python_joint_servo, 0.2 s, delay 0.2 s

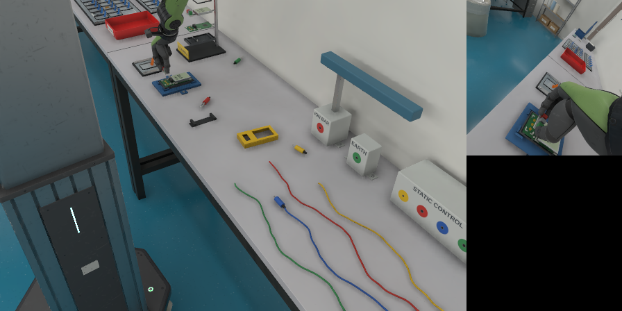R joints -62 85 98 -11 87, 266 -497 880, -16 -2 -99, 99 -7 -16, 24, tips 16 26 124, 24 63 124, 6 66 125, -11 43 56. Torso joints 837. Base. Camera -1006 122 1635, 63 -45 -64, -58 -81 0
arm.servo_j([-1.082, 1.486, 1.706, -0.196, 1.524])
arm.gripper.move(0.024)
arm.move_thumb(0.016, 0.026, 0.124)
arm.move_index(0.024, 0.063, 0.124)
arm.move_middle(0.006, 0.066, 0.125)
arm.move_ring(-0.011, 0.043, 0.056)
torso.move(0.837)
base.move(0.000, 0.000, 0.000)

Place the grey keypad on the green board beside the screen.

arm.servo_j([-0.951, 1.268, 1.630, -0.090, 1.297])
arm.gripper.move(0.008)
arm.move_thumb(0.015, 0.034, 0.122)
arm.move_index(0.023, 0.061, 0.124)
arm.move_middle(0.006, 0.059, 0.122)
